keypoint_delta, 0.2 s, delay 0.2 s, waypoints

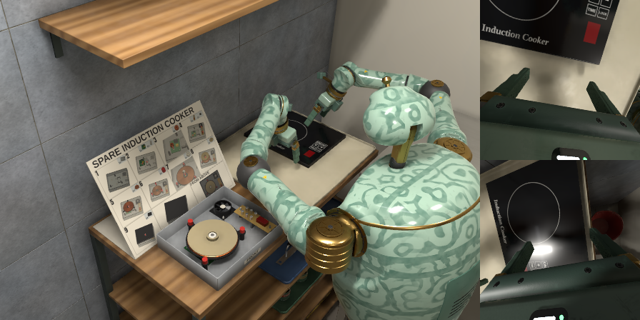R 292 1013 1567, -41 91 12, 60 17 78, 108. L 154 1021 1367, 17 97 19, 75 0 -67, 110. Base. Camera 1079, 1 61 79, 100 -1 0

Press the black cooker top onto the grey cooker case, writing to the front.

R486523489512516518519490517 L498521499502499501501500500 B500500500
